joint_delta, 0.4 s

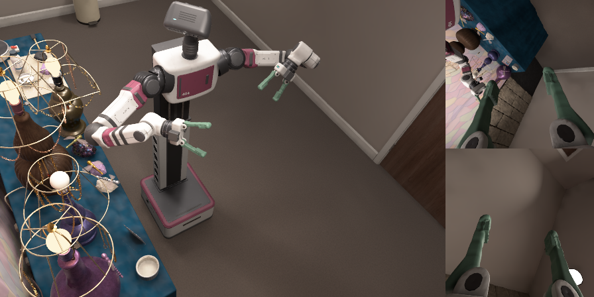R joints 27 70 123 -105 27 -99, 474 -175 493, 78 62 8, -29 25 93, 100. L joints 38 80 107 -53 92 -156, 339 225 445, 11 -68 -72, 39 70 -60, 83. Torso joints 919. Camera 1119 -652 1460, -47 41 -78, 53 84 12

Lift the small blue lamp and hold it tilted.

R368393468388312503500 L545395486443527526500
